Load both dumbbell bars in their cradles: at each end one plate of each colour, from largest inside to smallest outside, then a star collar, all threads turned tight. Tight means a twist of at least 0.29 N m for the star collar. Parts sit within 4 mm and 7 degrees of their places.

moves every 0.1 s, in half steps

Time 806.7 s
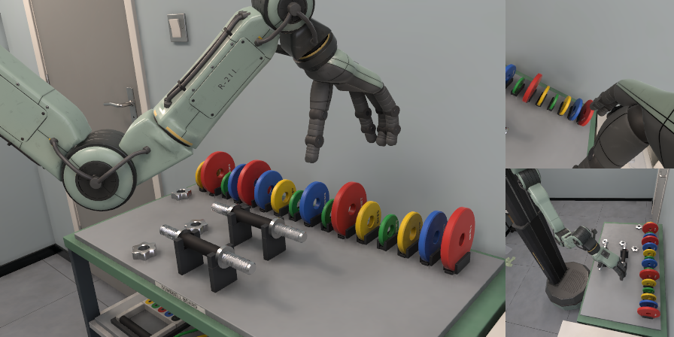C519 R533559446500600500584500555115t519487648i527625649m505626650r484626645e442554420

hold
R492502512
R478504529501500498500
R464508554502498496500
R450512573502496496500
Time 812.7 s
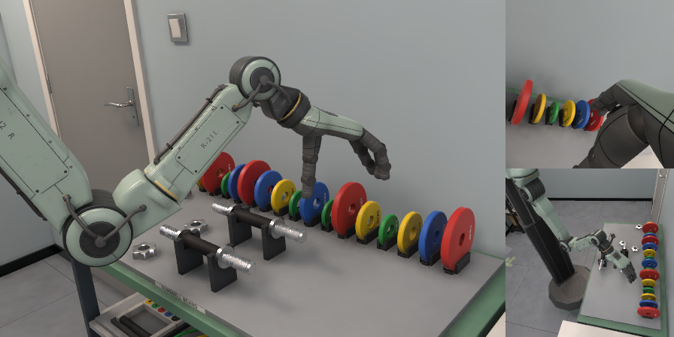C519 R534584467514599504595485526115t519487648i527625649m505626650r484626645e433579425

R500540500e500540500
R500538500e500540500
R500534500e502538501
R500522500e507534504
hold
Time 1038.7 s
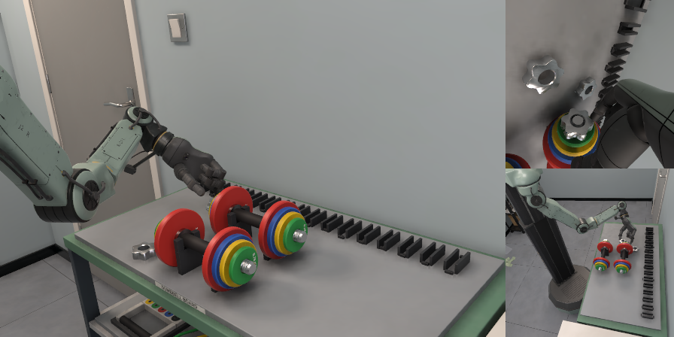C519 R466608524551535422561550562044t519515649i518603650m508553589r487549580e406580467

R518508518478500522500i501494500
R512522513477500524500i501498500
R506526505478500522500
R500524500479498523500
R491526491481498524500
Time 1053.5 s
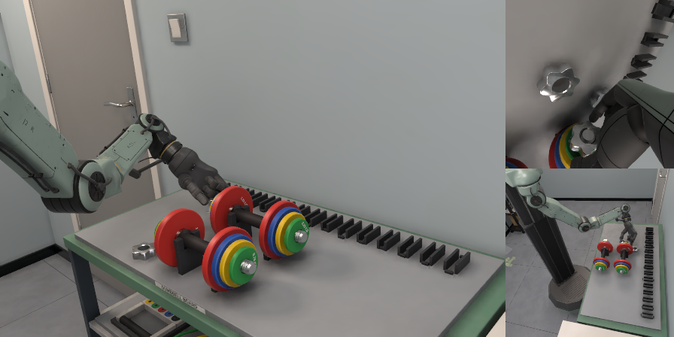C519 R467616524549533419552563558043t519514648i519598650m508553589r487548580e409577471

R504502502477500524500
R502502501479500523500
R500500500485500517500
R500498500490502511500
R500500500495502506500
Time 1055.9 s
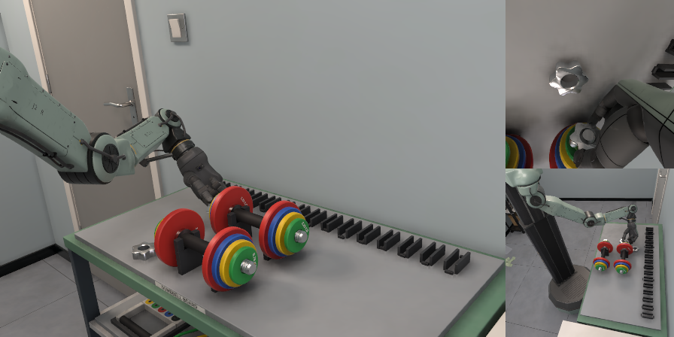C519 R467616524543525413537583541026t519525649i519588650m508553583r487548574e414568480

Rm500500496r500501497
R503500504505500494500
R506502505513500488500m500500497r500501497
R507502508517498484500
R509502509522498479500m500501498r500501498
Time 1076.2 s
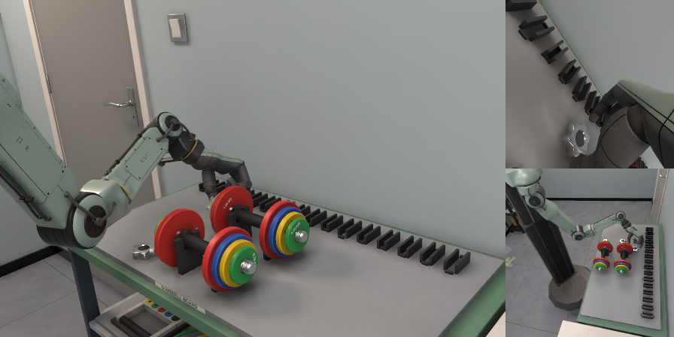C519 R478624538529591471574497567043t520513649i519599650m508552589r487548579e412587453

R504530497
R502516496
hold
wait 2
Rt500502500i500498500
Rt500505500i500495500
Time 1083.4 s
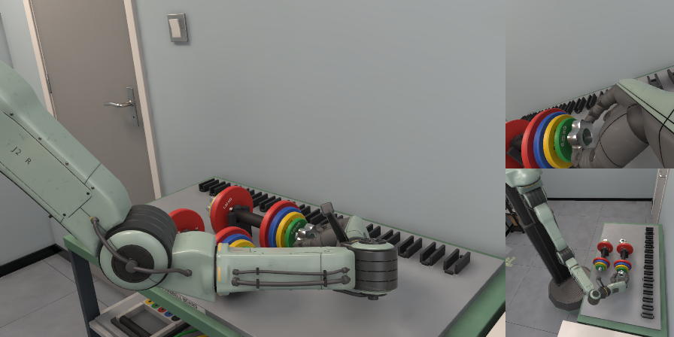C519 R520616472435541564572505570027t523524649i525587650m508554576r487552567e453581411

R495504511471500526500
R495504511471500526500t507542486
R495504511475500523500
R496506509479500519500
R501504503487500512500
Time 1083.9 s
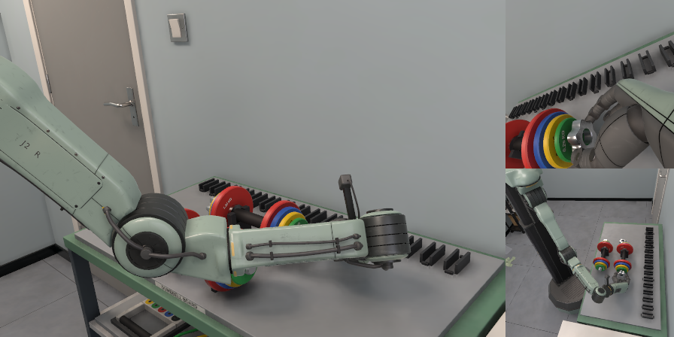C519 R520616473427539556568533566028t523524649i525587650m508554576r487552567e458577413

R506504496
hold
R504502497
hold
R504502496
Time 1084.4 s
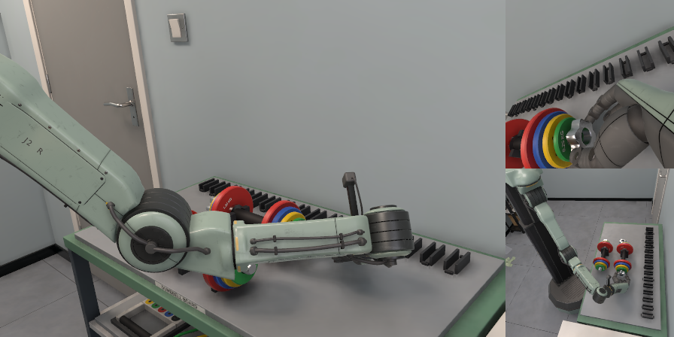C519 R521617472425539554566538565028t525524649i526587650m508554576r487552567e459576413

Rt504532491i499466488
Rt501511498i499489498
Rt499500500i501500500
R504504496t499499500i503501500
R504502497i502500500
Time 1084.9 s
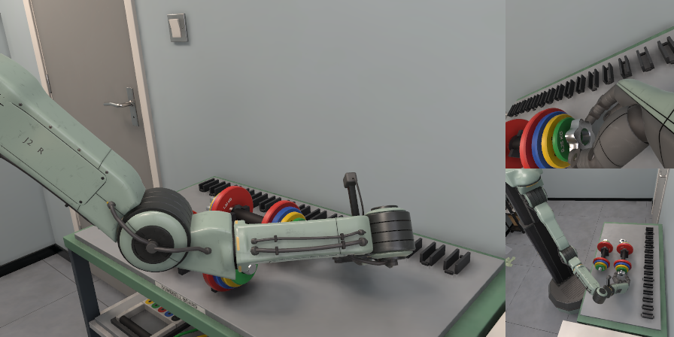C519 R521617472425539554566538565031t526521649i525589651m508554576r487552567e459576413

Rt499500500i501501500
Rt499498500i501503500
Rt497494500i499508500m500499504r500498503
Rt495491500i497509500m500499507r500497507
Rt495495500i495506500m500500507r500497508
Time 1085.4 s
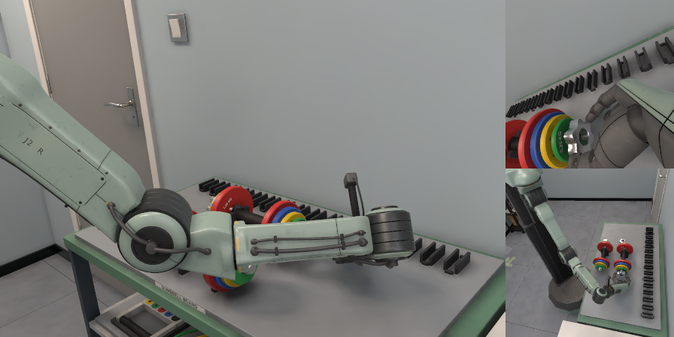C519 R521617472425539554567538564040t523516649i525596651m508553579r487550571e459576413

R496504498503498499500t497499500i496501500m500500507r500498507
R474518485512496490500t498502500m500500506r500500505
R452530471519496485500i498499500m500499505r500500504
R444518460515498488500i499499499m500499503
R449494454507498495500
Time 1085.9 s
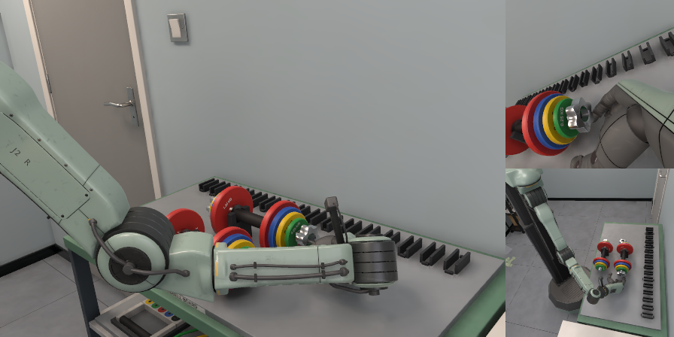C519 R515621468427539556567527569042t520515649i519599651m508553588r487549579e450583410

R457468461m500500501
R469446473i502493500
R490430497i502495500
R511434519
R531454536i502501501
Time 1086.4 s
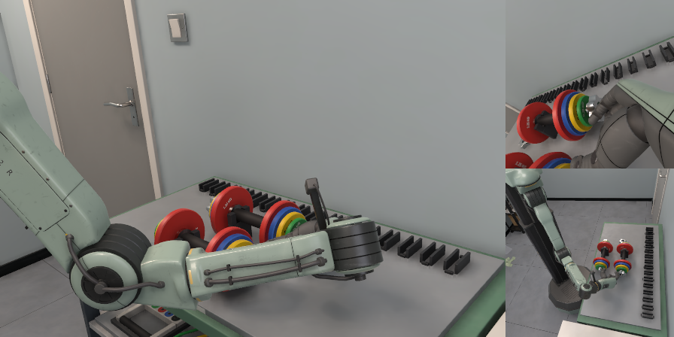C519 R508608461428540557568525569038t520515649i519592649m508552589r487548580e444586408

R544478547i501503501
R544506547i501505501
R536532540i500508501
R519554525i498511501
R502564510i498508500
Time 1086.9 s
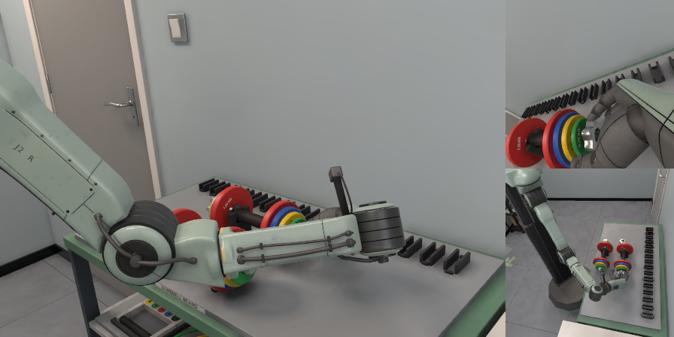C519 R518611472427539556567524570041t520515649i522599651m508552589r487548580e454580412

R487558491i497502499
R472548475i498499499
R462528461i498496499
R455506455i499493500
R458476459i500491500
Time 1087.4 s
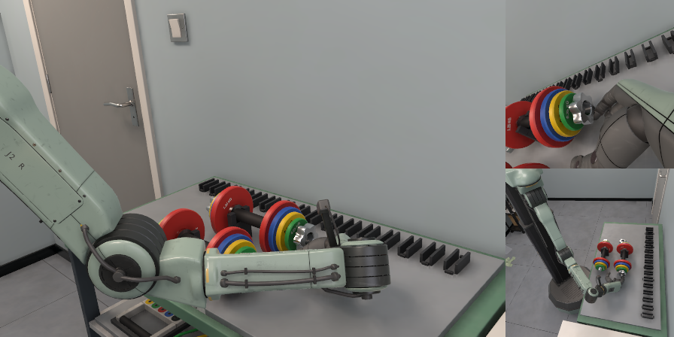C519 R511621466427539556567525570045t520515649i517606649m508552589r487548580e447585409

R469450469i502489501
R487430491i502491500
R507430513i501496500
R528450534i501499500
R542474546i501502501
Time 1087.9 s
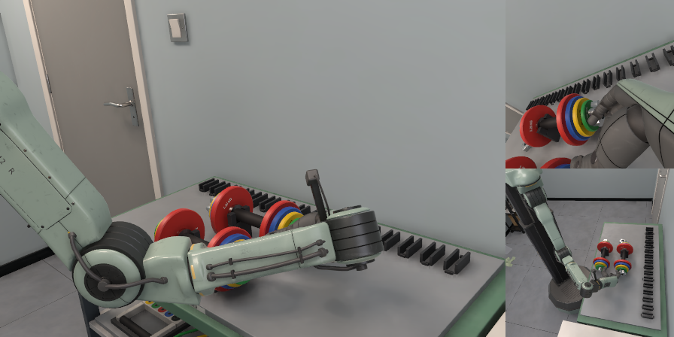C519 R509606464428540556568525569038t520515649i519591650m508552589r487548580e445586409

R544504547i500505501
R537528539
R522550527i498513501
R505568512i497512500
R488564492i497504499
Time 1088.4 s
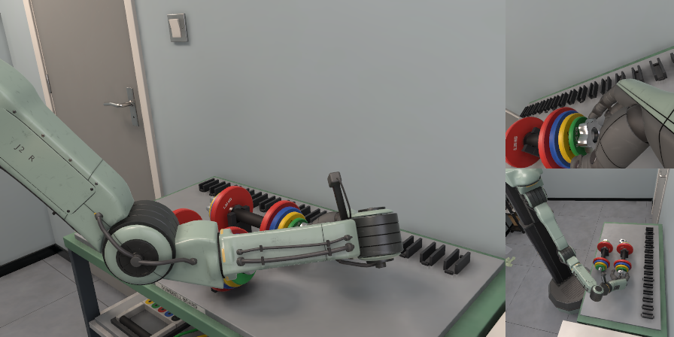C519 R517614473427539556567524570042t519515649i520601650m508552589r487548580e454580412

R474550476i498500499
R461530462i499496499
R455508457i500494500
R458480459i501493500
R466454469i502490501
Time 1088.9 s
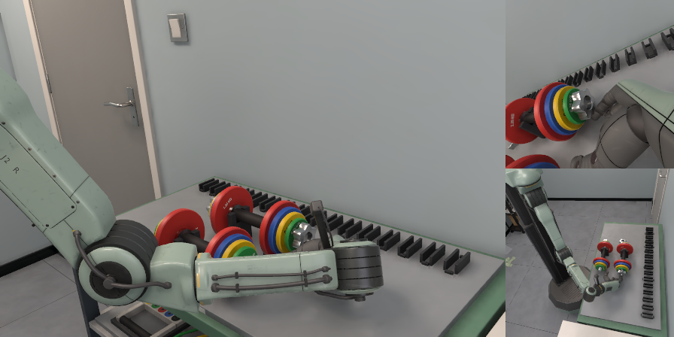C519 R508620463427540556568526569044t520515649i517603649m508552589r487548580e444587409

R483432489i502490501
R504428511
R524448532
R542470546i501502500
R546498546i501505500
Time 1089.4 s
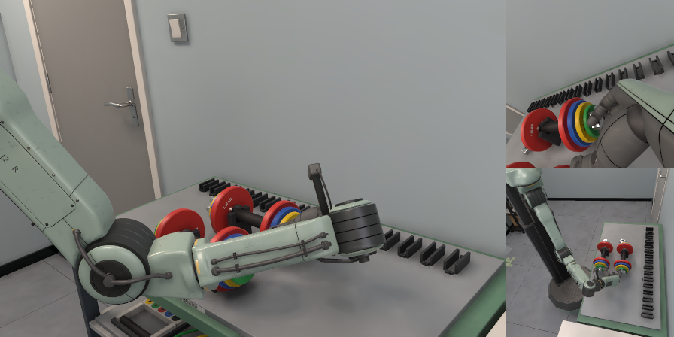C519 R510605467427540556567525570035t520515649i520587649m508552589r487548580e447585410

R539526542i500510501
R525550530i498511501
R508566515i497512500
R491564496i497504499
R477552479i497500499
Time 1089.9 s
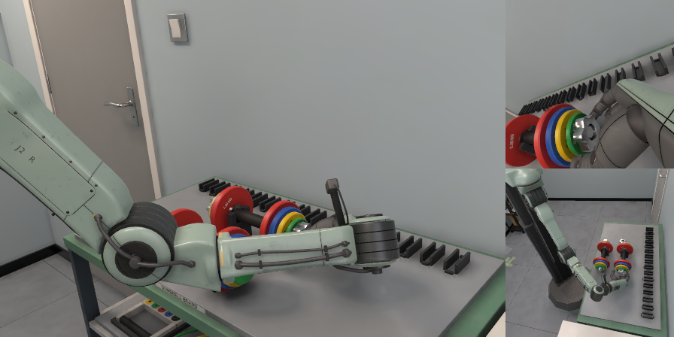C519 R516615473427539556567524570043t520515649i520602650m508552589r487548580e452581412

R464534464i498496500
R456512458i499494500
R458484459i501492500
R466458465i502490501
R483434485i502490501
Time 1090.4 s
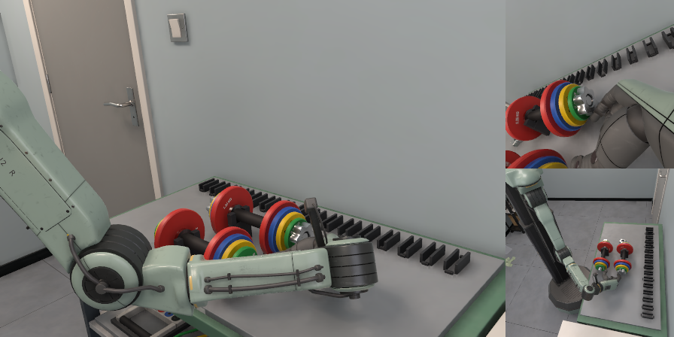C519 R506618462428539556568526569041t520515649i518597650m508552589r487548580e441588408

R501428507
R521444529i501499500
R540466545i501502500
R545496548i500504500
R539522542i500506500
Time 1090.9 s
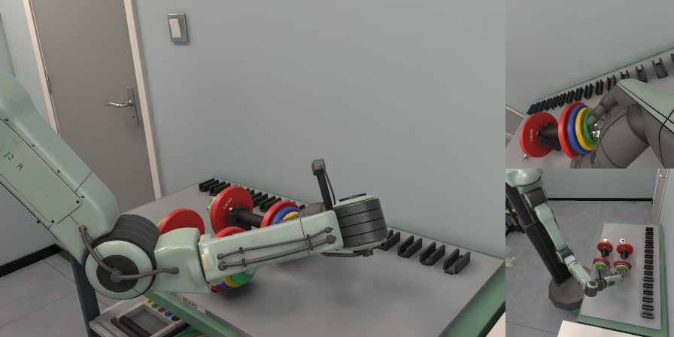C519 R512605470427539556567525570036t520515649i521588649m508552589r487548580e448584411

R526546529i499510501
R512564517i497513501
R494564499i497505500
R481554484i497500499
R484532483i498497499
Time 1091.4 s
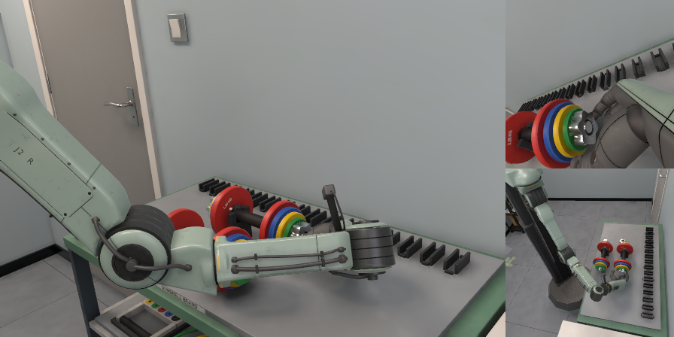C519 R514619473427539556567525570044t520515649i519603650m508552589r487548580e451582412

R493510492i499495500
Ri501495500
Ri501494500
R495500497i501494500
R480504481i501494500
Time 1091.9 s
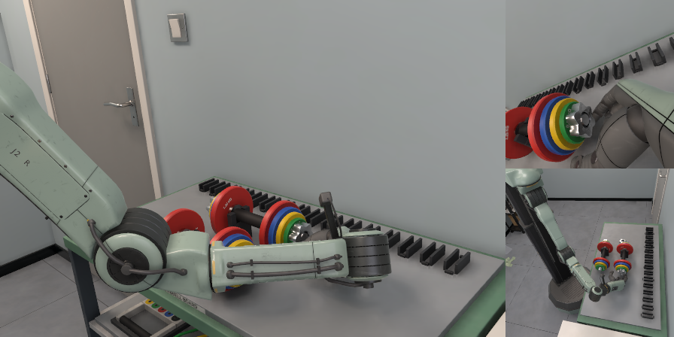C519 R513620472427539556567525570042t520515649i518600649m508552589r487548580e450583412

R466506465
R460488460i502494501
R463466463i502493501
R475446478
R491436496i503496500
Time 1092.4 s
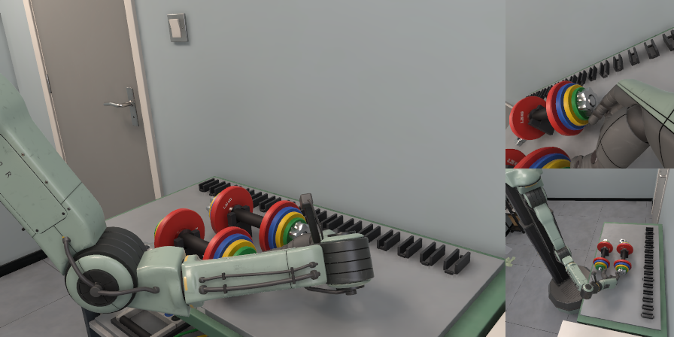C519 R505617463428540557568526569039t520515649i518594650m508552589r487548580e440589408

R512440517i502499500
R529452535i502502500
R541478543i499504500
R540500540503500499500i499505500
R526504529510500489500i498509500
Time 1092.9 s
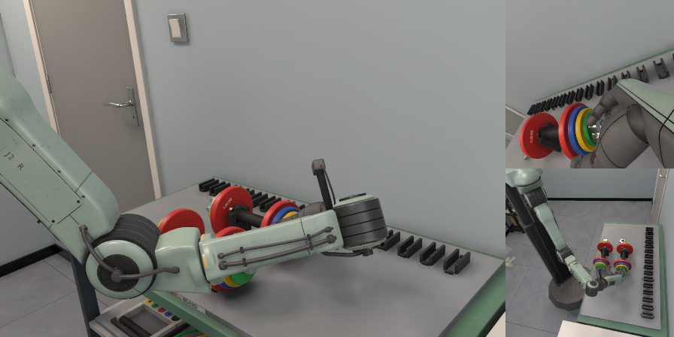C519 R511605471427539556567524570036t519515649i521589650m508552589r487548580e448584411

R512504515520502479500i498511500
R507510508526502475500i498508500
R504516504526502475500i499502500
R504520504526502475500i500498500
R504522504526500475500
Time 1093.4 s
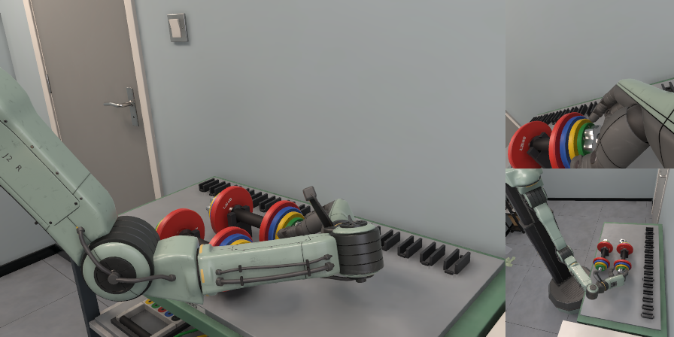C519 R514608474435541564569496572042t520515649i519599650m508552589r487548580e446585411

R504522504526500475500
R506520505525502477500i500499500
R504520504521502481500
R501518503516502486500
R501516503513504487500
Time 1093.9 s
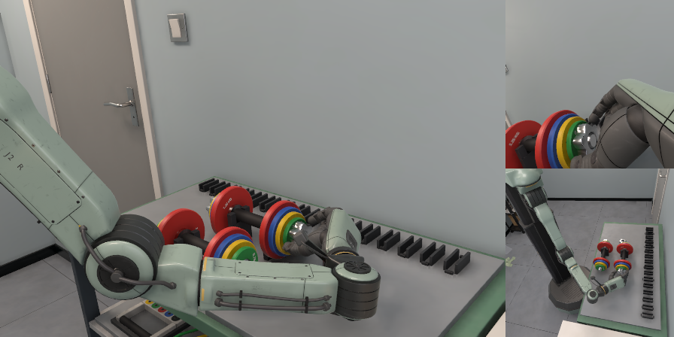C519 R516614475445537575566464566041t520515649i519597650m508552589r487548580e447585410

R501514503513504488500
R502510501508502493500
hold
hold
hold
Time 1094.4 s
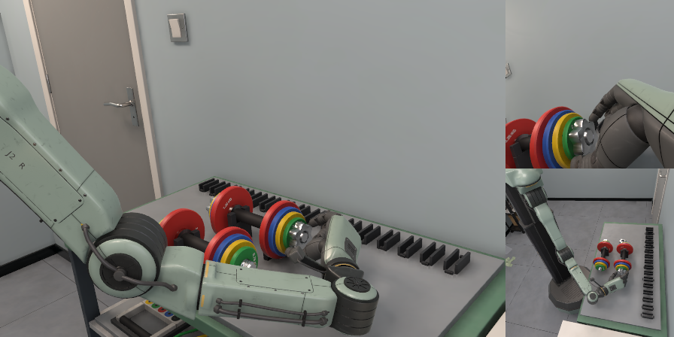C519 R516616476449536578565456563041t520515649i519597650m508552589r487548580e448584410

R500500500501500498500t500502500i500498500
Rt500505500i500495500
Ri500495500
Rt500504500i500495500
Rt500504500i500495500
